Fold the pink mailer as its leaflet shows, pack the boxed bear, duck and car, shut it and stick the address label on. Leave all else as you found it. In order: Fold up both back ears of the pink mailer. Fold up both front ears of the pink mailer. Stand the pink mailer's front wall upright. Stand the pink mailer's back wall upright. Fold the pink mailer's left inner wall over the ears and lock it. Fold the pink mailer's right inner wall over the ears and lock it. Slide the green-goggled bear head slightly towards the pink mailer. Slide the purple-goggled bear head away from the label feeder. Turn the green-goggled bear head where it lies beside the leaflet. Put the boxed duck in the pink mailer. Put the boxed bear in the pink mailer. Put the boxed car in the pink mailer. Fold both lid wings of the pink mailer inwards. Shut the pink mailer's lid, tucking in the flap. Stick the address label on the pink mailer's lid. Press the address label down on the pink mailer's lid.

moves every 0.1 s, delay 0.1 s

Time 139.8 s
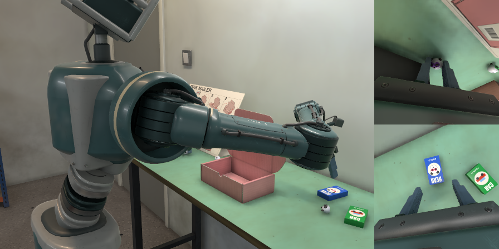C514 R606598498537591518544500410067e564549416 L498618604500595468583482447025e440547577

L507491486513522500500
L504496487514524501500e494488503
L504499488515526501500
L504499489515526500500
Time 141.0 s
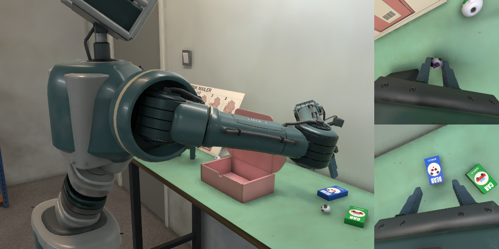C514 R606598498537591518544500410067e564549416 L506617587500593536494535407025e436540579

hold
L500501500500500500500
hold
hold
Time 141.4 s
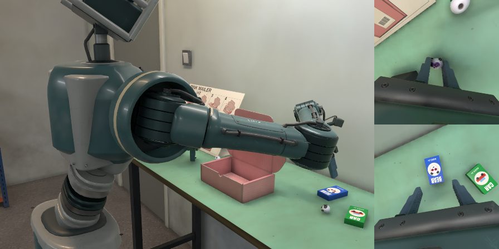C514 R606598498537591518544500410067e564549416 L506617587501593536492536407025e436540579

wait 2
L499501500
L499502500
L500503500
hold
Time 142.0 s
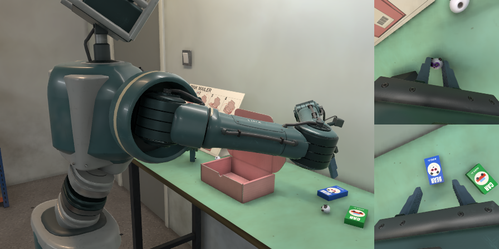C514 R606598498537591518544500410067e564549416 L506618586500593536493536407025e436540579

L500501500
L500501500500500500506
hold
hold
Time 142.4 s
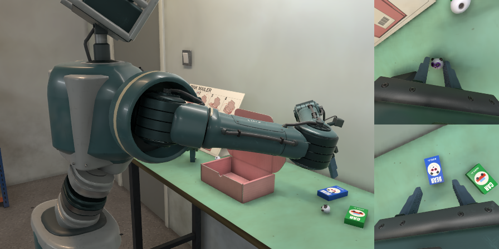C514 R606598498537591518544500410067e564549416 L506618587501593536493536407031e436540579

hold
L499500498
L499491494
L501480491499498500500
L512475491494488500500
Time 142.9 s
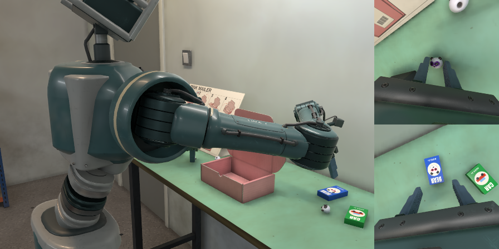C514 R606598498537591518544500410067e564549416 L505616585500593536493536407031e435539579

L524479493488477501503
L533489495485472501500
L536497497484471500500
L537502499484471500500
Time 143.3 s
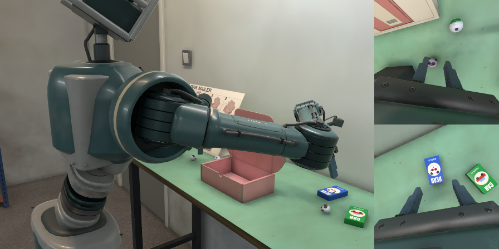C514 R606598498537591518544500410067e564549416 L516609583491598518523520405034e449540575

L537502500485471500500
L532502500488476500500
L524501500491482500500
L513500501495490500500
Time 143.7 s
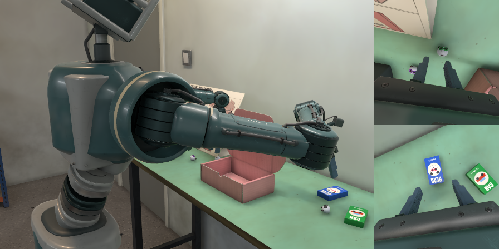C514 R606598498537591518544500410067e564549416 L530609583489599494557501418034e466544566

hold
hold
hold
L499509500
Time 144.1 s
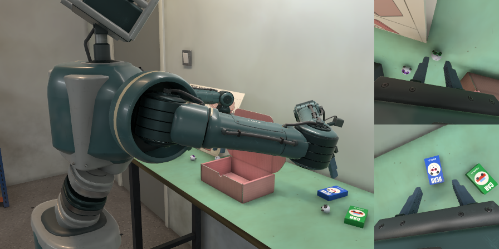C514 R606598498537591518544500410067e564549416 L532609583489599490562499421034e467544565

L498518499e500505499
L498522499
L498519499
L499513499
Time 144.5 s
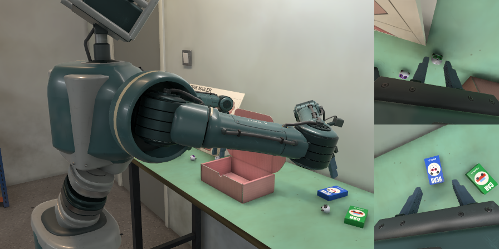C514 R606598498537591518544500410067e564548416 L531616582489599491562499421034e468547564

hold
L500500500
hold
L500500500500500500497
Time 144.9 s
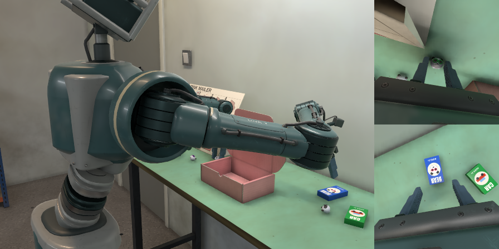C514 R606598498537591518544500410067e564549416 L531618582489599490562499421034e467547564

L500500500
L500500500500500500497
hold
L500500500500500500497
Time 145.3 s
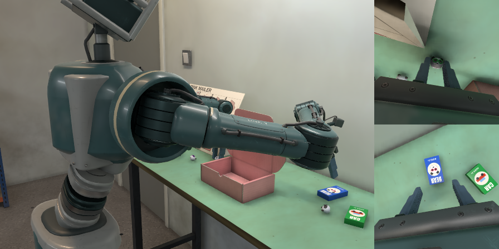C514 R606598498537591518544500410067e564549416 L531618582489599490562499421028e467547564

hold
L500500500500500500497
hold
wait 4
L500496500504500494500
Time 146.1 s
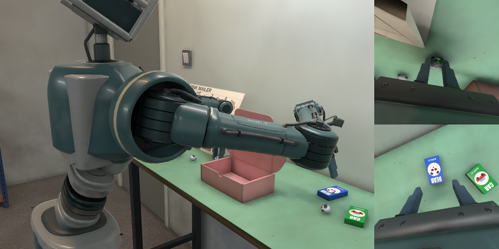C514 R606598498537591518544500410067e564549416 L531618582489599490562499421026e467547564

L499492500508500489500
L498492500510499486500
L500496500509499485500
L501500500509500485500
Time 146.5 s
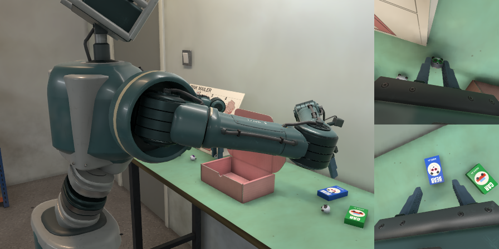C514 R606598498537591518544500410067e564549416 L531616582507600504562498422026e454545573

L500501500509500486500
L500500500509499486500e478498509
L500499500509499486500
L500499500510500486500
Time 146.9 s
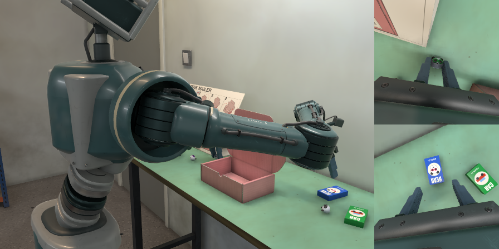C514 R606598498537591518544500410067e564548416 L531616582527595518562497422026e443545577

L499500500510500486500
L499501500509499486500
L499501499509499486500
L498503498510500486500
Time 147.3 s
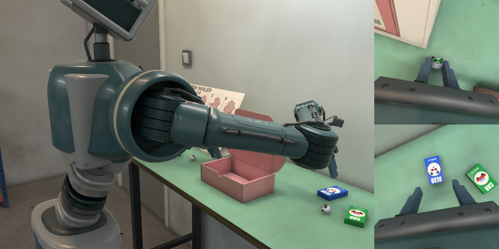C514 R606598498537591518544500410067e564548416 L531616582545584531562495422026e435547578

L497505497509500487500
L497504498505500491500e492507500
L499501499502500496500
hold
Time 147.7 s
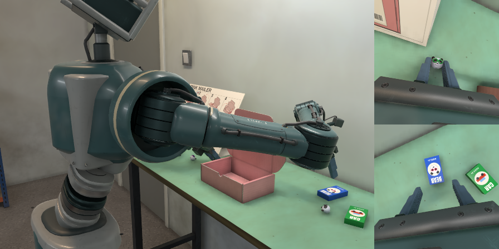C514 R606598498537591518544500410067e564549416 L530617581556574538562494421026e431550578

L500500500
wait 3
L500500499
hold
hold
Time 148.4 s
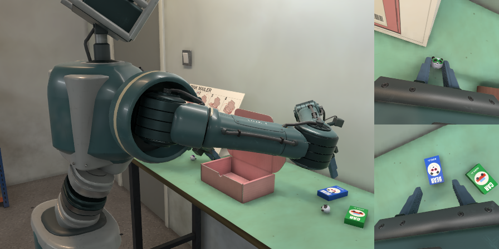C514 R606598498537591518544500410067e564549416 L530617581555574538562494421026e431550578

hold
L500502500
L500503500
L500503500
hold
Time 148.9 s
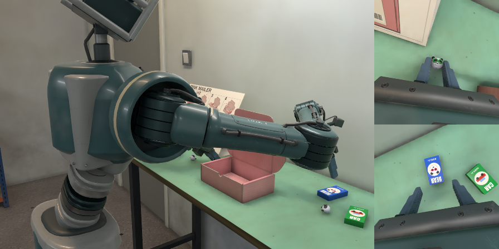C514 R606598498537591518544500410067e564549416 L530618581555574538562494421026e431551578

L500501500
L500501500500500500506
hold
hold
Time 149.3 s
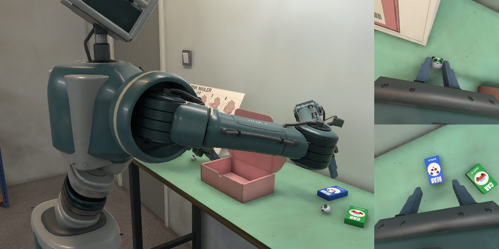C514 R606598498537591518544500410067e564549416 L530618581555574538562494421032e431551578

hold
L499498499
L495491496
L490483494
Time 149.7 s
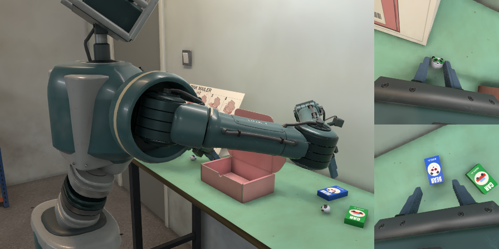C514 R606598498537591518544500410067e564549416 L530618580555574538562494421032e430550578

L489478493
L491476494
L494475495
L495477497
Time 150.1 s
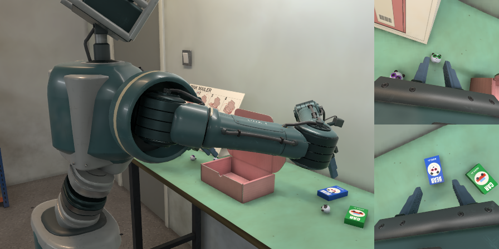C514 R606598498537591518544500410067e564549416 L526608578555574538562494421032e426547579

L497485498
hold
hold
hold
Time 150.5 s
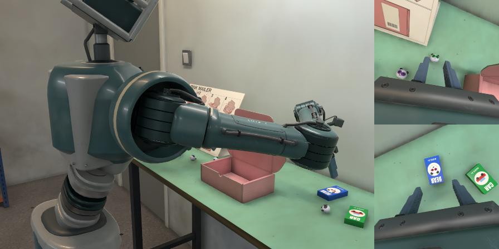C514 R606598498537591518544500410067e564549416 L525603577555574538562494421032e425545579

L490495508500502503536
L478489517499505506500e476483503
L465482527498508509500e462477502
L457478532497510511500e455476499
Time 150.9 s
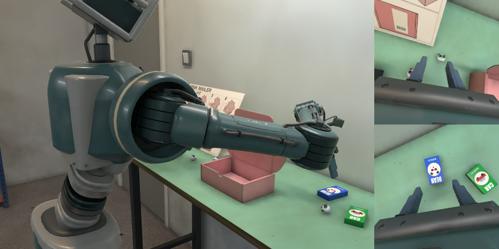C514 R606598498537591518544500410067e564549416 L516599583552579534557498418051e416539580

L453476535496510511500
L453476535496510512500
L452477536497511512500
L453479535497512512500
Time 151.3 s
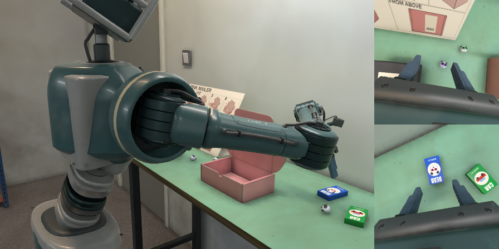C514 R606598498537591518544500410067e564549416 L496589598542588522544502410068e398533577

L451485536497511513500
L450491537497511513500
L450501538497512513500
L449508539497512513500
